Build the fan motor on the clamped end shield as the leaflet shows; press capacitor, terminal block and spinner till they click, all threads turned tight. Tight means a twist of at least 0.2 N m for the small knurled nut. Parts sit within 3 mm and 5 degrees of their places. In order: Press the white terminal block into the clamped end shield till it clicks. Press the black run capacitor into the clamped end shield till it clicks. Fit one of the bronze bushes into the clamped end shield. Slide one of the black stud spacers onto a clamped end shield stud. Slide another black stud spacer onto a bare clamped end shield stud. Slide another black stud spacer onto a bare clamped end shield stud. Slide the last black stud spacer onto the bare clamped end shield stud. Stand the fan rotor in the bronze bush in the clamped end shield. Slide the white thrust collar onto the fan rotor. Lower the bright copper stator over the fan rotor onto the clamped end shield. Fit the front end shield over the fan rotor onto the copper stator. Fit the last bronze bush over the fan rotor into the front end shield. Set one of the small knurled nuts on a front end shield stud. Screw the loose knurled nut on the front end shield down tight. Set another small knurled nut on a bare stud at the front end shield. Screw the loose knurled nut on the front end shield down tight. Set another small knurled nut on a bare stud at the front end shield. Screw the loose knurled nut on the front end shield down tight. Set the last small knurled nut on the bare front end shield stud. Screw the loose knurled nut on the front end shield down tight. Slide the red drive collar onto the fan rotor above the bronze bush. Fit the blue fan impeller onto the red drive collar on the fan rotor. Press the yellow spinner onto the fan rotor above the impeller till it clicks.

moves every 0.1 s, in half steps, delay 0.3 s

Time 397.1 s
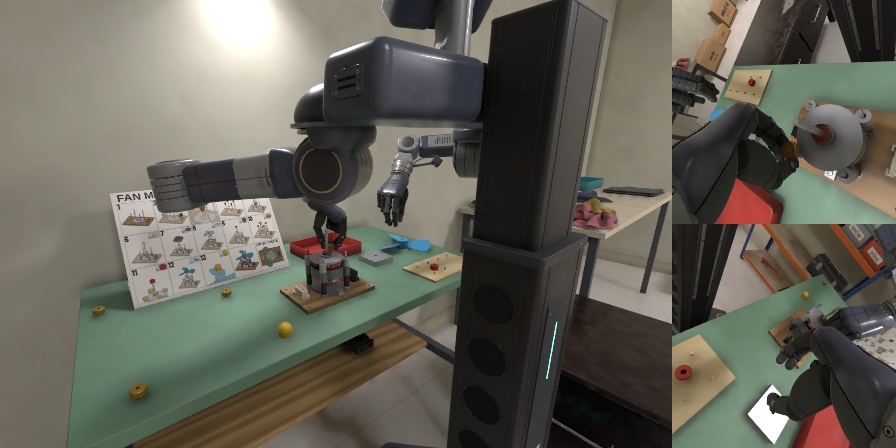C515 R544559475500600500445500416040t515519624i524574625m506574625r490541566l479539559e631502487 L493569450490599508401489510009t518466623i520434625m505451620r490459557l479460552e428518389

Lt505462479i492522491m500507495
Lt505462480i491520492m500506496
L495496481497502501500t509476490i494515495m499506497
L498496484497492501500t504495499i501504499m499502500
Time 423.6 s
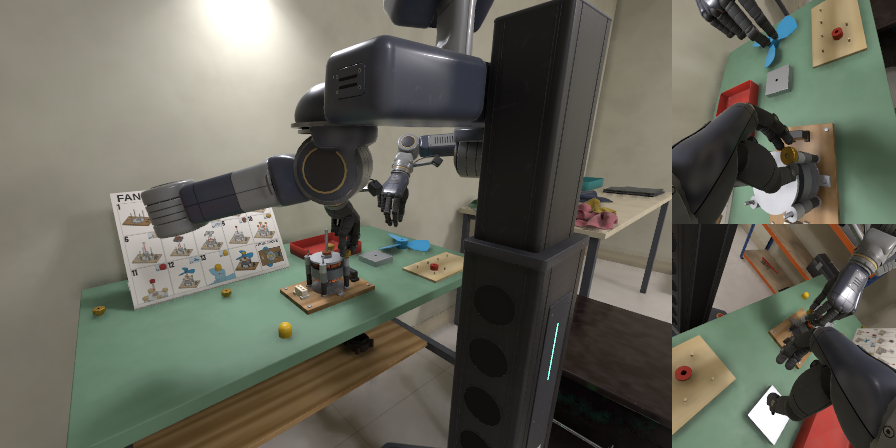C515 R544559475500600500445500416040t515519624i524574625m506574625r490541566l479539559e631502487 L505567435492599492465490407024t515473624i524434625m506434625r490459564l479462558e428528383

Lt501498500l500500501
hold
L501500498t501500500i500504500m500504500
L501500498500502500500t500501500
L501500498500506500500i500504500m500504500
L501500498500506500500i500504500m500504500
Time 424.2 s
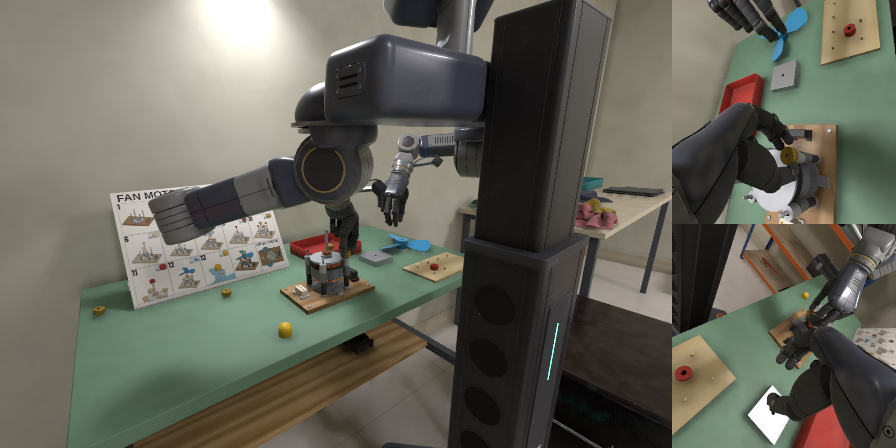C515 R544559475500600500445500416040t515519624i524574625m506574625r490541566l479539559e631502487 L505568435491599492469490406024t515473624i524434625m506434625r490460566l479461559e430531385

L499500497500506500500i500504500m500504500
L499500497500506500500i500502500m500499500
L502500496500526500500t501492499i499502499m500502499e488468482
L503500493499562502500t501485496i499506497m500505497r500500497l501500498e470408466
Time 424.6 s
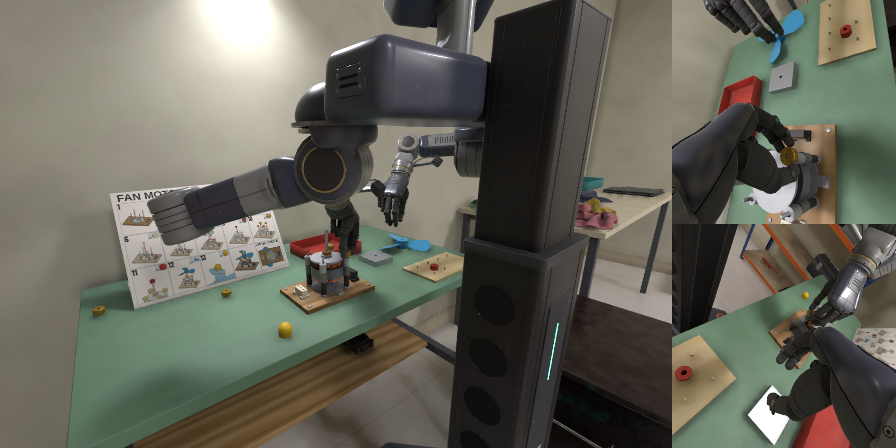C515 R544559475500600500445500416040t515519624i524574625m506574625r490541566l479539559e631502487 L505568435491599492466490407021t515474624i524438625m506438625r490460566l479461559e429531384

L501500492497586501500t502480494i499508497m499509496e475374471
L500500496498590499500t501482495i499508497m499510496r500500497l501499497e488414482
L502500496501586498500t500483495i498509497m499511496r500500497l501500497
L502500496501590498500l501500498
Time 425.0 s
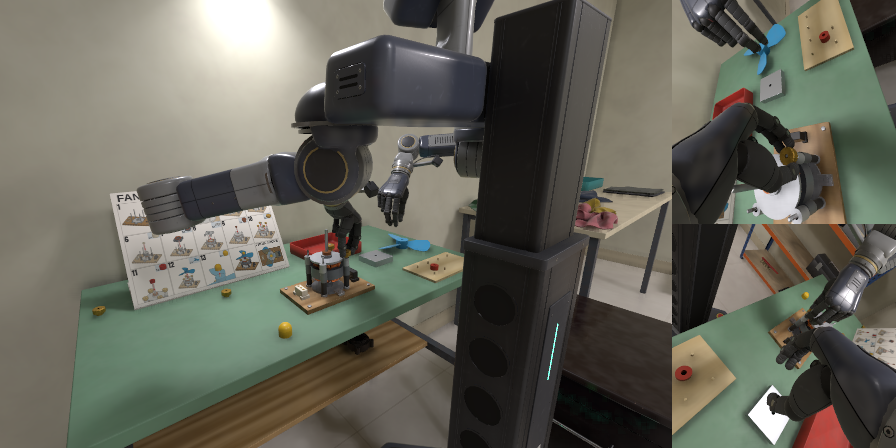C515 R544559475500600500445500416040t515519624i524574625m506574625r490541566l479539559e631502487 L505568434489599494444489418018t516472624i523440625m506439625r490460565l479461559e426522380

L500500496501600498500r500500497l500500498
L500500496500608500500r500500497l500500498e515524560
L499500497499614502500
L497500497499616502500t498483494r500499498l500499498e531504588
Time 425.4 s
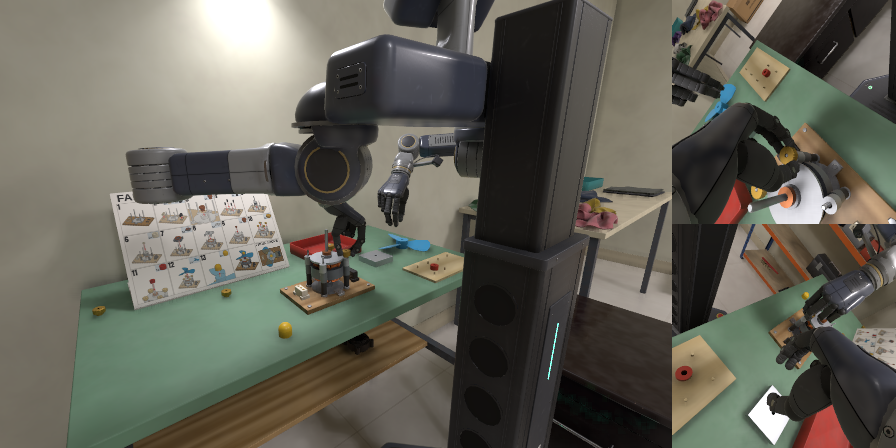C515 R544559475500600500445500416040t515519624i524574625m506574625r490541566l479539559e631502487 L505568434488599502405489471016t517471624i523440625m505440625r490460561l479461555e425514380

L497500497500616500500
L498498499500598500500e536494575
L500498500499552502500t497483495r499499499l500499499
hold
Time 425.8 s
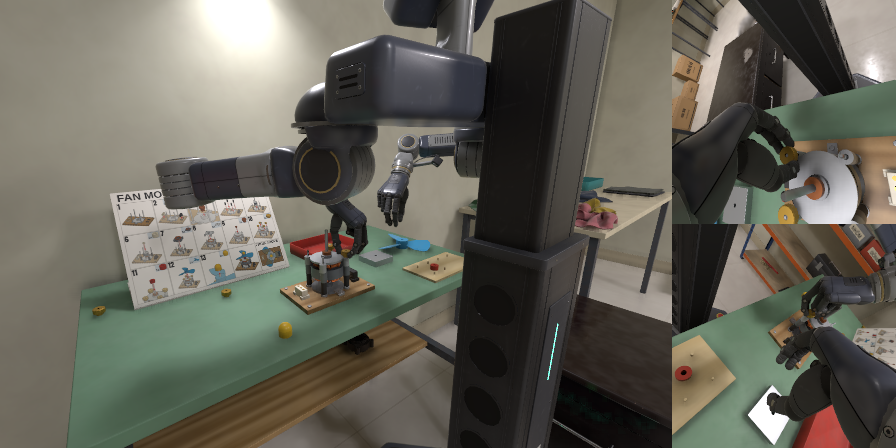C515 R544559475500600500445500416040t515519624i524574625m506574625r490541566l479539559e631502487 L505568434494599510415489551016t517471624i523440625m505440625r490460558l479460553e430517395

hold
Lt497485496i499508498m500508497r500499499l500499499
L502498501502488501500t499494498i500503499m500503498
L503494499502446501500t501500500i500499500m500499500r500500501l500501500
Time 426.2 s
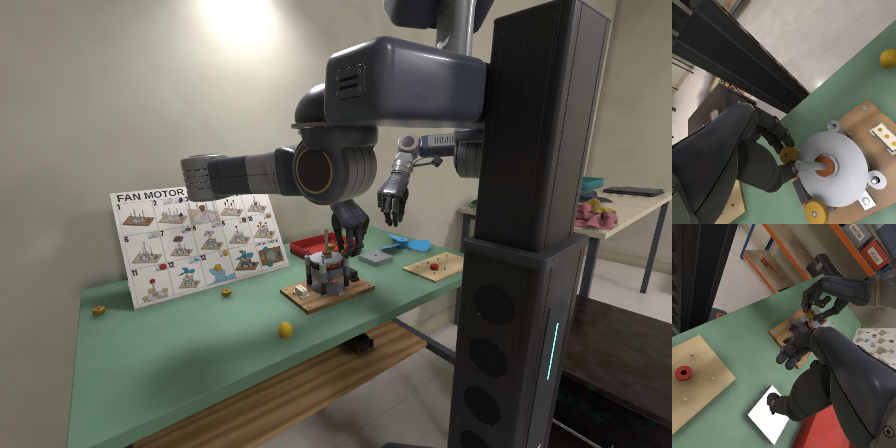C515 R544559475500600500445500416040t515519624i524574625m506574625r490541566l479539559e631502487 L504568434499599512446490583016t516471624i523440625m505440625r490459557l478459552e435517405

L504488500500404500500t500502500i499498500m500498500r500501501l500501501e466500430
L504488500500386500500t500503500i499498500m500498500e463490416
L502496501502384501500m500498500e468488414
L500500500500386500500e476480421
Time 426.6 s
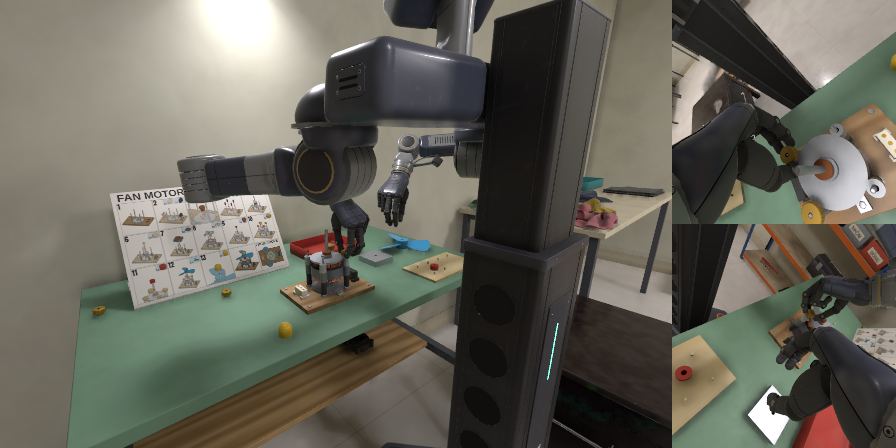C515 R544559475500600500445500416040t515519624i524574625m506574625r490541566l479539559e631502487 L505567434497599512432489573018t516472624i524439625m505439625r490458556l478458551e433517401

L500498500501388498500t500499500i500499500m500498500r500500501l501500501e483454435
L502500501503400499500i500499500m500498500e492438456
L503500499501412498500
L501500498500418500500i500499500m500499500r500500502l500500502e501484498
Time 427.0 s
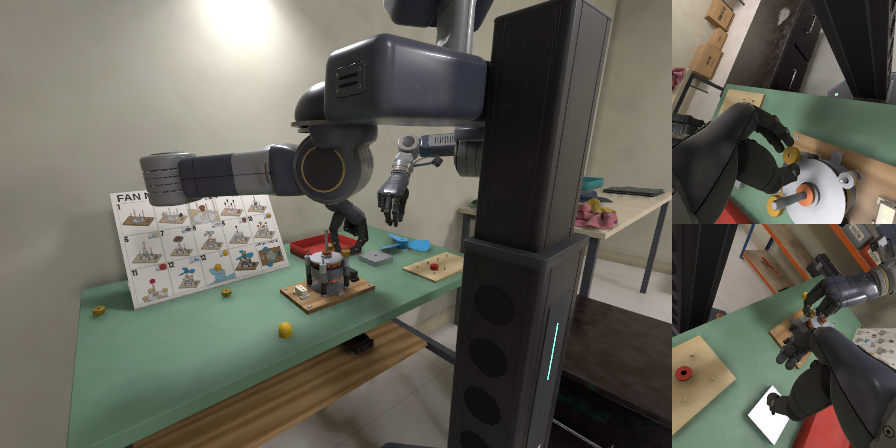C515 R544559475500600500445500416040t515519624i524574625m506574625r490541566l479539559e631502487 L505566434489599504401489495023t516474624i523437625m505437625r490459557l478459552e426514384

Re497498501 L500504500500418500500i500499500r500501503e501548513
L499508502501416498500i500499500m501499500r500502503l500500503e507602531
L497508501503426499500t499500500i500499500r500502503e517608539
L500504500502458501500t499499500r500500502e515558532
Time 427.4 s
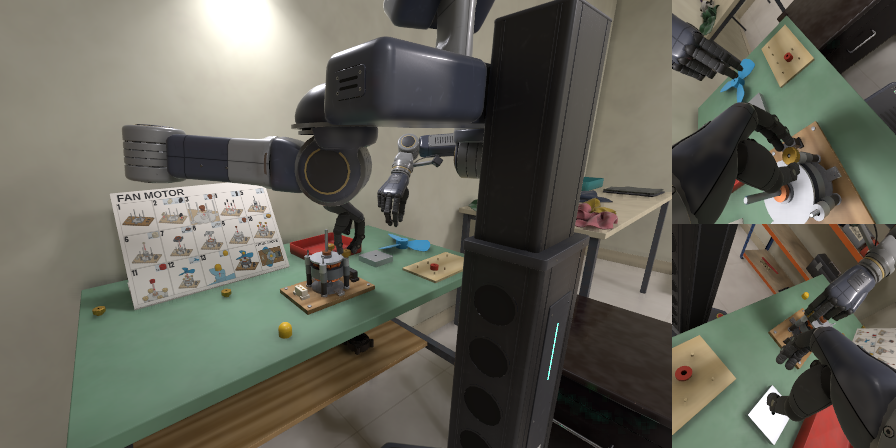C515 R544559475500600500445500416040t515519624i524574625m506574625r490541566l479539559e631502487 L505566434488599496427489432023t516473624i523436625m505435625r490459559l478459553e425504379

Lr500500502l500500501
L501500498t500498500r500499501
Lr500499501l500501501
Lr500499501
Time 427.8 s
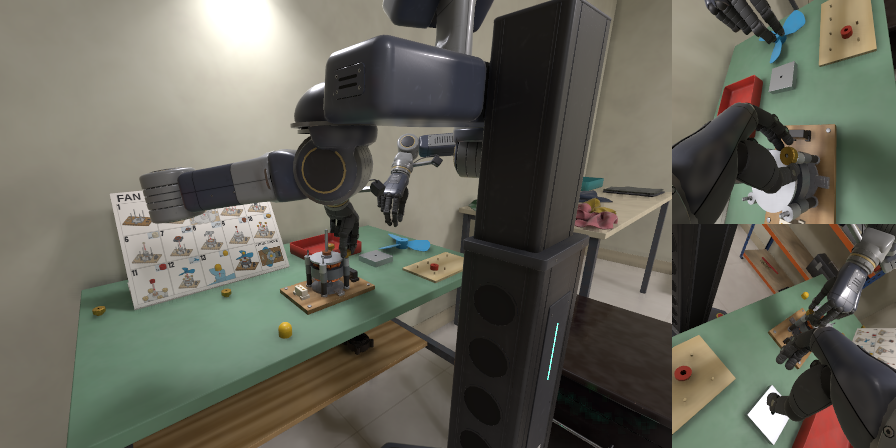C515 R544559475500600500445500416040t515519624i524574625m506574625r490541566l479539559e631501487 L505568435492599492468490406025t515474624i523434625m506434625r490461563l478459556e427522385

Li500502500m500502500r500500502l501501503
Lt500499500i500504500m500504500r500500502
L501500498500504500500i500504500m500504500
L501500498500506500500i500505500m500505500
L501500498500506500500t500499500i500505500m500505500
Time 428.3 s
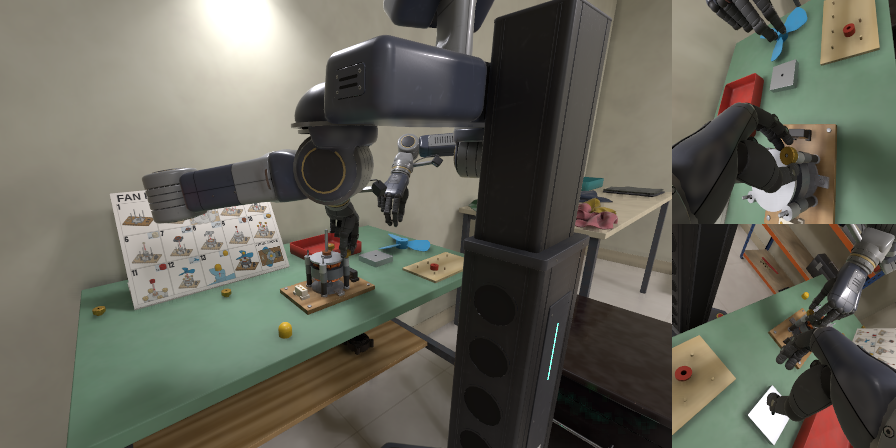C515 R544559475500600500445500416040t515519624i524574625m506574625r490541566l479539559e631501487 L505568435491599492469490406024t515474624i523435625m506434625r490460565l478460558e427522385

L501500498500506500500i501500500m500502500
L499500497500508500500t501491498i500502499m500502499r500500499l500500499
L500500496500534500500t501483496i499505498m500504498r500500497l500500497e493478474
L502500494499570502500t501480494i498508497m500507496
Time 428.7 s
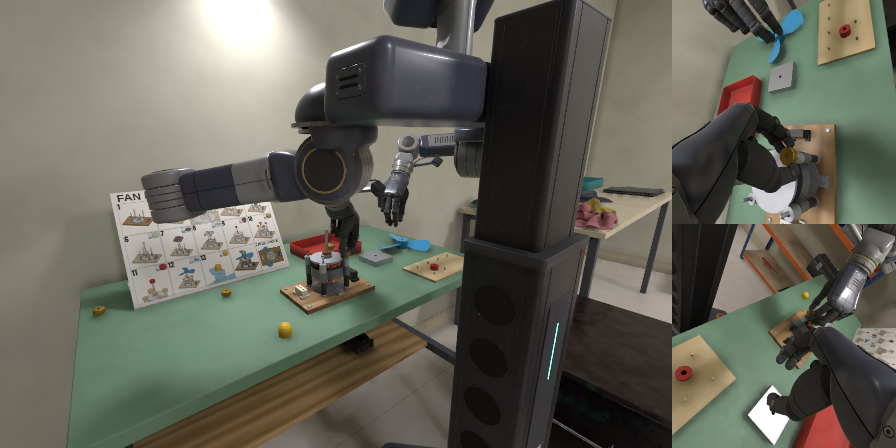C515 R544559475500600500445500416040t515519624i524574625m506574625r490541566l479539559e631501487 L505568435491599492465490407020t515474625i524439626m506439626r490460566l479461560e427522384

L502500494500588500500t501485496m500506497r500500497l501500497
L502500496501590498500t501484495i499509497m500507497r500500497l501499498
L502498496500592500500t501482495i499510497m499508497r500500497l501499498
L500498496500600500500t501481494r500500497l500500498
